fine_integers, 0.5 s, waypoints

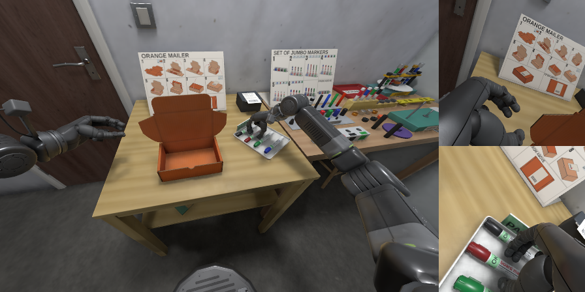R 632 -305 822, 2 1 -100, 86 50 2, 30, tips 15 24 125, 24 69 125, 7 69 125, -10 40 66, -21 39 60. L 577 206 957, 24 -85 -47, -96 -28 0, 25, tips 14 -27 124, 24 -67 126, 6 -67 125, -10 -41 66, -21 -39 60. Base. Head -12 36. Camera 160 -18 1267, 68 -17 -72, -21 -98 3
63236,-30513,82209,15639,27166,299,3005,1480,2413,12469,2359,6932,12533,660,6903,12489,-988,4005,6592,-2148,3871,5968,57738,20638,95744,18083,-13617,10852,2455,1444,-2729,12415,2387,-6683,12566,626,-6685,12503,-994,-4065,6624,-2141,-3884,5962,0,0,0,-2125,6369

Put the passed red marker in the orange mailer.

63196,-30469,81862,15641,27156,305,1962,1468,3022,12464,2359,6432,12533,659,6500,12487,-990,4009,6608,-2101,3894,5980,57719,20639,95762,18081,-13613,10850,2416,1448,-2662,12413,2384,-6660,12563,621,-6625,12517,-997,-4053,6550,-2078,-3895,5909,-2,2,-1,-2113,6372
